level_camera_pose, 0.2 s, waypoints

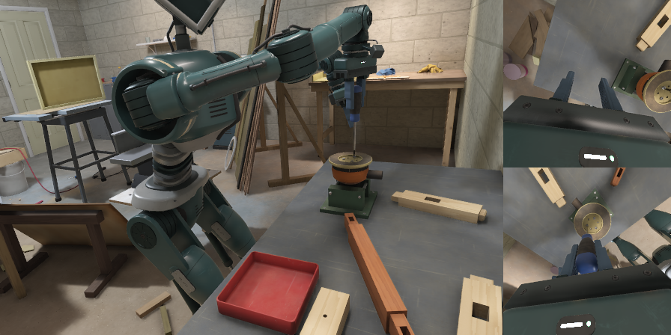R 264 172 894, 0 100 0, -85 0 -52, 28. L 315 269 1092, 30 95 -9, -31 1 -95, 46. Base. Camera 1227, -3 34 94, 100 10 0
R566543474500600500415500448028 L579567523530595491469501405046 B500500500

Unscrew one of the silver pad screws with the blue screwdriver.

R566543473500600500400500495000
